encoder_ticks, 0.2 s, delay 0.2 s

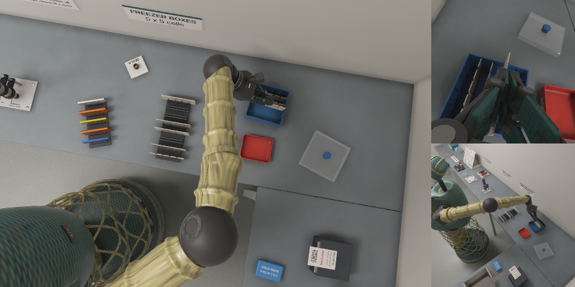R joints 112 1 48 76 82 81 124, 928 7 914, 46 -56 -69, -78 -62 -1, 1. Torso joints 573. Camera 625 -121 1907, 8 10 -99, 82 -57 1
3326,2055,2593,2909,2983,2966,3456,1,573

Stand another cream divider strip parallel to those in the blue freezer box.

3321,2057,2590,2907,2979,2961,3456,0,573
